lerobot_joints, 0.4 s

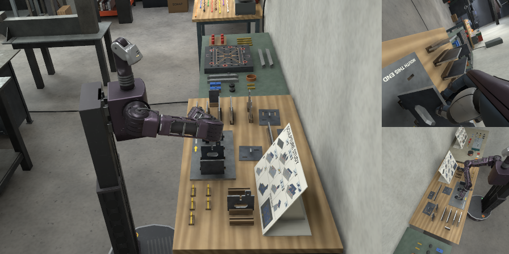R joints 75 7 -107 104 26 -52 37, 421 172 105, 39 -3 -92, 20 98 6, 0, tips 13 33 104, 20 46 105, 5 46 106, -8 34 51, -17 32 46. Torso joints 771. Base. Camera 108 -1469 1246, 11 82 -56, 98 -18 -7
{"j1.pos": 74.5, "j2.pos": 6.7, "j3.pos": -106.9, "j4.pos": 103.7, "j5.pos": 26.3, "j6.pos": -52.0, "j7.pos": 36.7, "grip.pos": 0, "thumb_x.pos": 12.8, "thumb_y.pos": 33.5, "thumb_z.pos": 104.3, "index_x.pos": 19.7, "index_y.pos": 45.8, "index_z.pos": 105.2, "middle_x.pos": 5.0, "middle_y.pos": 45.9, "middle_z.pos": 105.7, "ring_x.pos": -8.2, "ring_y.pos": 33.6, "ring_z.pos": 51.4, "little_x.pos": -17.2, "little_y.pos": 32.3, "little_z.pos": 45.7, "t1.pos": 770.6, "forward.pos": 0.0, "left.pos": 0.0, "turn_left.pos": 0.0}

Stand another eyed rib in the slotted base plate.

{"j1.pos": 73.6, "j2.pos": 6.9, "j3.pos": -107.3, "j4.pos": 102.8, "j5.pos": 25.8, "j6.pos": -50.4, "j7.pos": 36.2, "grip.pos": 0, "thumb_x.pos": 20.2, "thumb_y.pos": 75.9, "thumb_z.pos": 73.4, "index_x.pos": 14.3, "index_y.pos": 23.8, "index_z.pos": 92.8, "middle_x.pos": 2.7, "middle_y.pos": 23.9, "middle_z.pos": 90.8, "ring_x.pos": -8.4, "ring_y.pos": 33.8, "ring_z.pos": 51.3, "little_x.pos": -16.7, "little_y.pos": 32.2, "little_z.pos": 45.6, "t1.pos": 770.7, "forward.pos": 0.0, "left.pos": 0.0, "turn_left.pos": 0.0}
